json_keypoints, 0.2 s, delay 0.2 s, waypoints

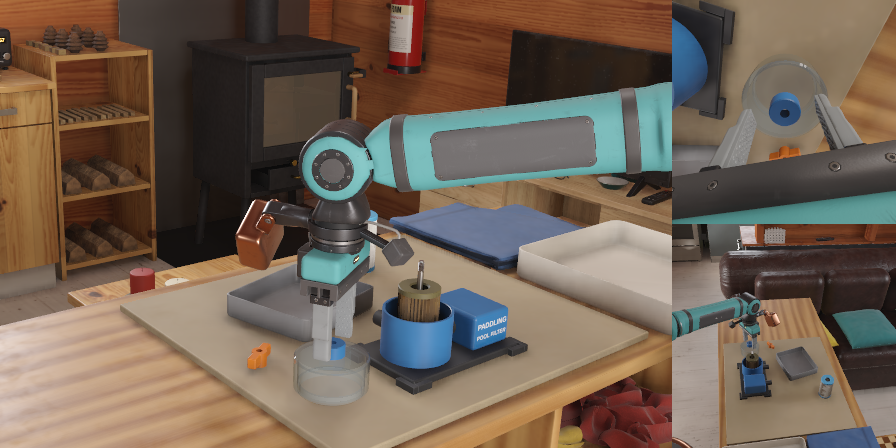R 648 227 83, 0 0 -100, -22 98 0, 63. Camera 60 1127 584, 52 -79 -31, -83 -56 4
{"arm": {"points": [647.7, 227.0, 202.6, 657.4, 186.5, 82.7, 639.1, 267.2, 82.5]}}

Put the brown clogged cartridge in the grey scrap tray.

{"arm": {"points": [631.4, 171.0, 278.6, 642.2, 124.1, 158.7, 620.9, 218.0, 158.6]}}
